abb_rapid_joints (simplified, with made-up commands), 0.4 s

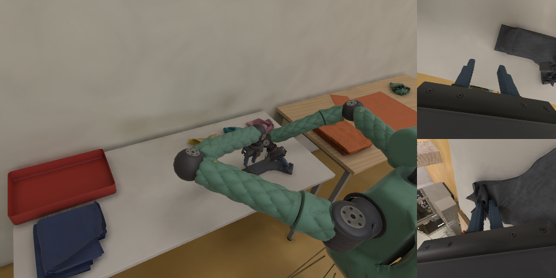R joints 88 25 -118 92 109 -106 -63, 653 -146 825, -60 -48 -64, 50 41 -77, 12. L joints 97 44 -108 118 88 -76 78, 668 143 952, 0 0 -100, 8 -100 0, 45. Torso joints 698. Base. Camera -117 912 1990, 65 -41 -65, -47 -88 9
T_ROB_R: MoveAbsJ [87.6,24.9,-117.8,92.0,109.3,-105.5,-63.0], v10, fine, tool0;
T_ROB_R: g_MoveTo 11.8;
T_ROB_L: MoveAbsJ [97.2,44.2,-108.0,118.0,87.8,-76.2,78.2], v10, fine, tool0;
T_ROB_L: g_MoveTo 45.5;
Set_torso [697.9];
Set_base [0.0,0.0,0.0];

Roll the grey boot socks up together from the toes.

T_ROB_R: MoveAbsJ [88.1,25.2,-117.4,92.7,109.3,-105.6,-62.5], v30, fine, tool0;
T_ROB_R: g_MoveTo 21.7;
